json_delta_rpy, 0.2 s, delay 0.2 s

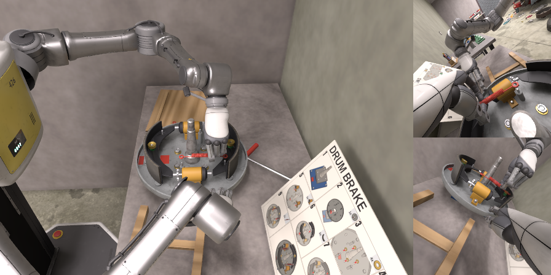R 632 -195 79, 0 1 -100, 17 99 1, 39, tips 31 105 101, 29 155 105, 4 165 110, -19 156 105. L 639 -5 164, 0 0 -100, 1 100 0, 0, tips 18 -41 121, 19 -63 122, 7 -48 68, -11 -47 60. Base. Camera 584 -663 804, 5 76 -65, 100 -6 0

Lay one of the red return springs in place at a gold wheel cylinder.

{"right": {"grip": 0.36}, "left": {"position": {"x": 0.1, "y": 1.3, "z": 0.1}}}
